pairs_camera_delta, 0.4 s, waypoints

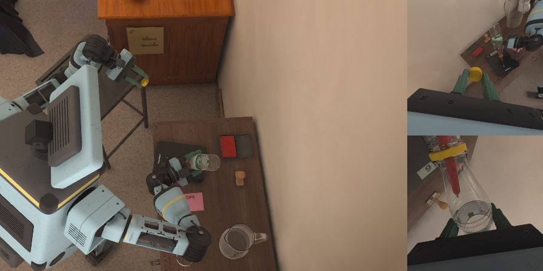R -9 99 1717, 85 -43 31, -33 -89 -31, 62. L -226 -203 1568, 70 46 55, -62 77 15, 31. Camera 1754, 9 -38 -92

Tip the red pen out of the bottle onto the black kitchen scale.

R: position x=+36 y=+14 z=-9 rotation rx=+2.0 ry=-4.5 rz=+1.7 grip=-2 | L: position x=+0 y=+0 z=+0 grip=-5
